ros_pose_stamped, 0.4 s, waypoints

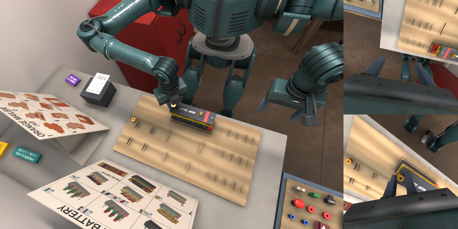R 380 -84 112, 0 0 -100, -73 68 0, 22. L 353 256 213, 0 0 -100, -1 -100 0, 80. Base. Camera 663 97 701, -37 -26 -89, -38 92 -11
right_pose: {position: {x: 0.3796, y: -0.0843, z: 0.1116}, orientation: {x: 0.397, y: -0.918, z: -0.001, w: 0.002}}
right_gripper: {position: 0.0222}
left_pose: {position: {x: 0.3532, y: 0.2562, z: 0.2132}, orientation: {x: -1.000, y: 0.005, z: 0.000, w: 0.001}}
left_gripper: {position: 0.0801}
base: {forward: 0.0000, left: 0.0000, turn_left: 0.000}

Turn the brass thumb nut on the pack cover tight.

right_pose: {position: {x: 0.3796, y: -0.0844, z: 0.1119}, orientation: {x: 0.433, y: -0.902, z: -0.001, w: 0.002}}
right_gripper: {position: 0.0000}
left_pose: {position: {x: 0.3532, y: 0.2565, z: 0.2131}, orientation: {x: -1.000, y: 0.005, z: 0.000, w: 0.000}}
base: {forward: -0.0002, left: 0.0000, turn_left: 0.000}
